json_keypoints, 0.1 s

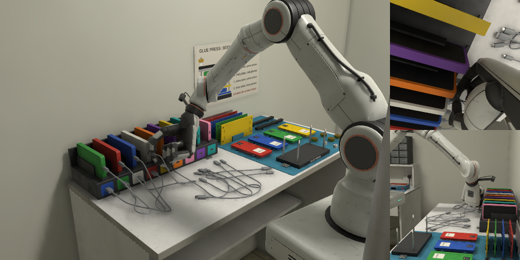R 689 213 94, 10 97 -24, -20 -22 -96, 0, tips 20 54 153, 26 80 156, 9 64 89, -15 61 79, -31 59 72. Base. Camera -317 684 572, 79 -51 -34, -55 -84 -2
{"arm": {"points": [676.2, 97.1, 122.8, 690.7, 215.1, 103.5, 686.7, 210.8, 84.4], "thumb": [19.5, 54.3, 152.6], "index": [25.9, 80.0, 155.9], "middle": [9.3, 64.0, 88.9], "ring": [-14.7, 61.2, 79.4], "little": [-31.3, 59.5, 72.1]}, "base": [0.0, 0.0, 0.000]}

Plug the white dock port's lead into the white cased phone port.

{"arm": {"points": [681.6, 100.1, 123.2, 695.2, 218.4, 105.1, 691.3, 214.2, 85.9], "thumb": [27.7, 75.9, 141.1], "index": [30.9, 57.0, 142.0], "middle": [9.3, 63.3, 89.5], "ring": [-15.1, 61.7, 79.0], "little": [-30.3, 58.7, 72.4]}, "base": [0.1, 0.1, 0.000]}
